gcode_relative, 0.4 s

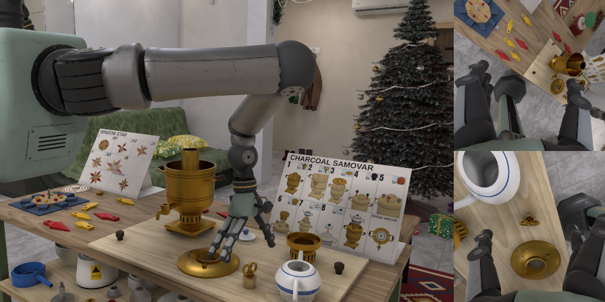R 422 -361 113, -6 -15 -99, -95 31 1, 126, tips 0 -76 145, 23 103 129, 0 74 147, -23 103 129. L 358 346 530, 43 -6 -90, 52 -80 30, 126, tips 0 76 145, 23 -74 147, 0 -74 147, -23 -74 147. Base. Camera -381 -818 536, 82 54 -19, 55 -83 1

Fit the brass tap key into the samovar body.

T1 G91 G1 X-1.0 Y-4.1 Z-1.7 A-1.0 B-0.1 C-1.3 S126.1
